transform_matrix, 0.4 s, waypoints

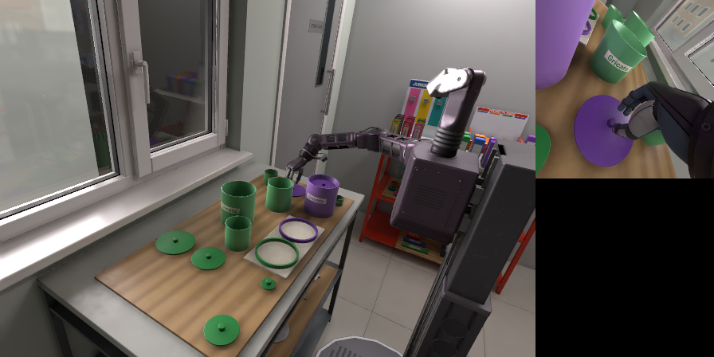R 571 -254 55, 3 7 -100, 42 91 8, 22, tips 13 22 105, 20 57 106, 5 57 106, -8 34 56, -18 33 50. Base. Camera 66 904 667, 43 -79 -43, -85 -52 9
matrix: -0.908 0.417 0.032 0.571 0.419 0.905 0.073 -0.254 0.001 0.080 -0.997 0.055; gripper: 0.022; thumb: 0.013 0.022 0.105; index: 0.020 0.057 0.106; middle: 0.005 0.057 0.106; ring: -0.008 0.034 0.056; little: -0.018 0.033 0.050
base: 0.000 0.000 0.000

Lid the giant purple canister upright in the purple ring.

matrix: -0.908 0.418 0.033 0.570 0.419 0.905 0.073 -0.254 0.001 0.080 -0.997 0.032; gripper: 0.010; thumb: 0.013 0.028 0.105; index: 0.020 0.049 0.106; middle: 0.005 0.051 0.106; little: -0.017 0.033 0.049
